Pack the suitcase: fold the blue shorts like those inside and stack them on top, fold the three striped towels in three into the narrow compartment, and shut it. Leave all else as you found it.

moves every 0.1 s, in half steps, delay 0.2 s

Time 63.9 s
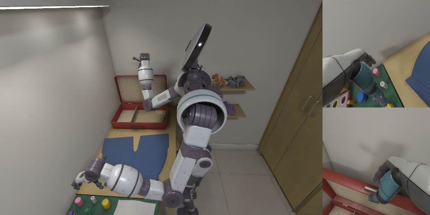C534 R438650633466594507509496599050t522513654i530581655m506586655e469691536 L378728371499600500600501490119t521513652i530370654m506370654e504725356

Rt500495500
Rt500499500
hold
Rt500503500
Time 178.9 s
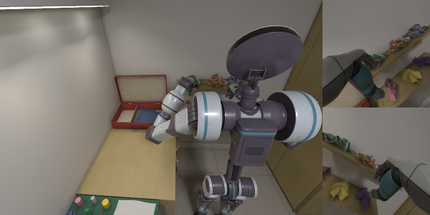C534 R648670537508584554513445583038t521529653i530587655m506587655e718703429 L561659550513589543473545415086t521495653i530389655m506388654e481700452

R549442521511492498500 L508446520506492499500
R536460514508494500500 L505464515504494499500
R523468509506496499500 L504472511504496499500
R511484505 L501486504
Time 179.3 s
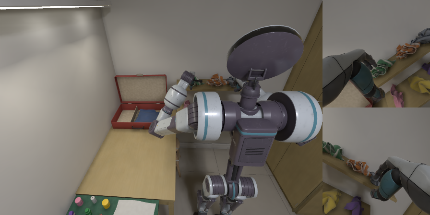C534 R657658542506580560508440580038t521529653i530587655m506587655e726696428 L563648554512587547479549415086t521495653i530389655m506388654e485697460

R504492501502500500500
hold
R498500500 L500500500
hold
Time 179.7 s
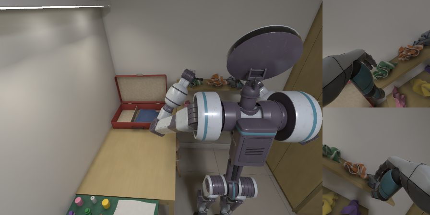C534 R660655543505579561507438578038t521529653i530587655m506587655e729694427 L563645555511587549480550416086t521495653i530389655m506388654e486696463

hold
R500502502
R499504504 L500502502
hold
hold
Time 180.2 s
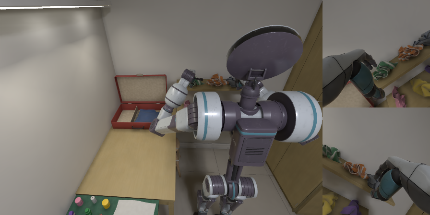C534 R660655543505579562507438578038t521529653i530587655m506587655e728694427 L563645555511586549480550416086t521495653i530389655m506388654e487696463

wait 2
Lt500504500i498496500m500512498
Lt500510500i495490500m501537483
Lt500514500i493488500m502550460
Lt501514499i494490499m502542446
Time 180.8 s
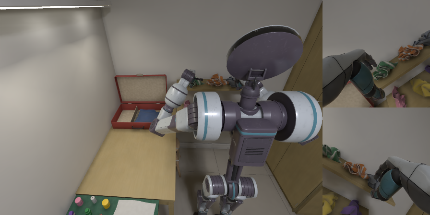C534 R659656543505579562507438578038t521529653i530587655m506587655e728694427 L563645556511586549480550416085t521499653i528384655m506404650e487696463

Lt500509499i496492498m502521458
hold
Lm500501492
hold
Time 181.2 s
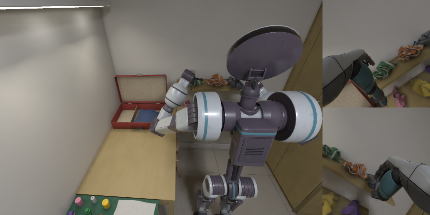C534 R659656543505579562507438578038t521529653i530587655m506587655e728694427 L563645556511586549480550416084t521513652i522372653m508445596e487696463

R497498503t500498500i500502500m500502500 L499500504500502502500t500493502i500502501
R489490514496498499500t500495500i500506500m500506500 L497500512499506504500t500490502i500506502
R476484525490496500500t500493500i500507500m500507500 L493500521496514507500t500487501i500509502
R465478537485496501500 L488502528495520511500t500489500i500510501
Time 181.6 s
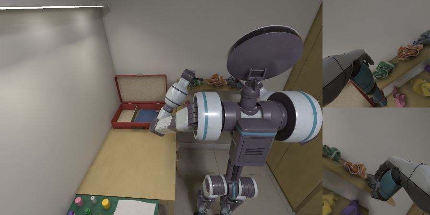C534 R658655544505579561506439579042t521527653i530589655m506589655e727694430 L563645556511587548478550416079t521508653i522373654m508445593e486695463

R457476548484494500500 L484502535495526513500t500491499i500510500
R453476553482494500500 L483500537493530513500t500491500i500510500
R449476552479494501500 L483500537493530515500t500491500i500510500
R449476552479494501500e452460588 L487502538495532515500t500490500i500510500
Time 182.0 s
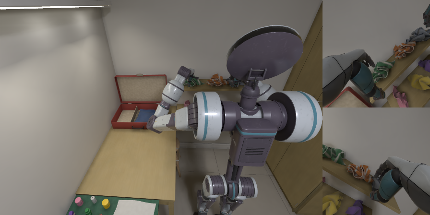C534 R650650554503586551503449586052t521522653i530594655m506594655e719688447 L560646563510590543458543420059t522495653i522387655m508445593e480687466

R449480552482494500500e453458580 L488502536495532515500t500490500i500510500
R451484553482492500500 L490502535493530515500t500490500i500510500
R449488552481492502500 L490500535495532515500t500490500i500511500
R449492552481494502500 L493502533497532516500t500491500i500510500
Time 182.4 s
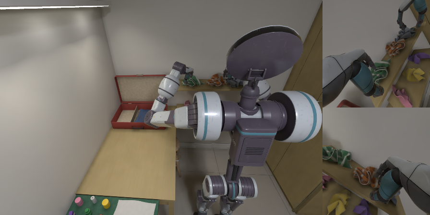C534 R638646565501593537499463593052t521522653i530594655m506594655e708680466 L557646571508593536436532430040t522483653i522399655m508445593e478678472

R447496554482494500500 L493504531498530516500t500497499i500506499
R447498554484494498500 L495506530503530515500t500503500i500502500
R447500552488494499500 L493506529505532513500t500501500i500502500
R450506550490494500500 L494510527505532513500t500498500i500503500
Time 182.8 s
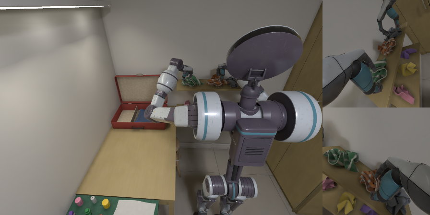C534 R627645576499597523494477597052t521522653i530594655m506594655e695671479 L556647578504594534418523448030t522477653i522408654m508445593e478671477

R450508550490494500500 L496510526507530516500t501487498i502512498m500500497
R449512552488494499500 L498510526507530516500t500498500i500501500m500500501
R447516552488494499500 L498512526505532515500m500500501
R447520552490494500500e460456530 L496514526505532513500t499504501i499494501
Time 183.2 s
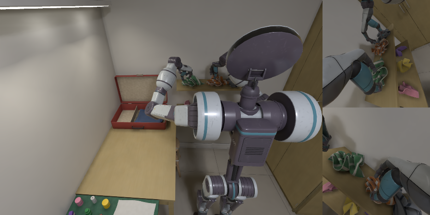C534 R615647586499599513489487599052t521522653i530594655m506594655e683665487 L555650584502593537406514470019t522470652i523415654m508446591e481667482

R450520550490494500500e473446529 L497516524505530513500
R457518546492496500500e466456525 L500512520505526513500
R463518537494496501500 L501512515506522512500
R472516526496496501500 L502508511504516509500
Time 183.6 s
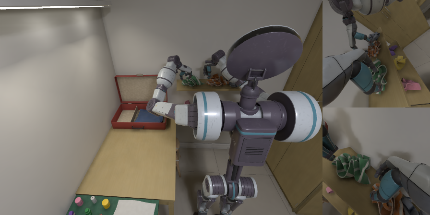C534 R605651596500600504485496599052t521522653i530594655m506594655e676656492 L554652589501591540401506490027t521475653i522410655m508445593e483663485

R482510516498498500500 L501504506501510506500
R492506506 L499502504
L500500500
hold
